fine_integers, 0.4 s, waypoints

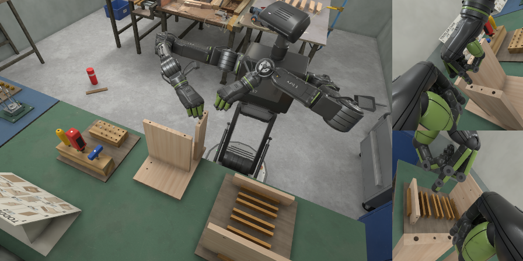R 416 -205 1130, 10 32 -94, 48 81 33, 0, tips 21 44 80, 17 47 124, 6 43 75, -10 40 66, -23 38 60. L 370 -142 1169, 15 -21 -97, -73 63 -25, 0, tips 21 -44 80, 17 -48 125, 6 -43 74, -10 -40 66, -22 -39 59. Base. Camera 991 -1 1778, -60 -22 -77, -41 91 6
41588,-20500,112958,7921,29797,5355,0,2091,4388,8043,1740,4655,12410,608,4336,7469,-1003,3998,6603,-2254,3835,5950,37026,-14199,116909,-12654,27936,-3898,0,2080,-4420,8045,1746,-4831,12473,626,-4345,7449,-1000,-4039,6649,-2182,-3916,5937,0,0,0

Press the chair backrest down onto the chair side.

41561,-20506,113019,7913,29758,5355,0,2083,4383,8026,1682,4776,12490,622,4335,7539,-1005,3998,6592,-2229,3803,6016,34899,-19922,114019,-14812,26209,-5177,0,2146,-4385,8037,1745,-4828,12494,620,-4361,7423,-1012,-4036,6720,-2174,-3919,5929,0,15,-1
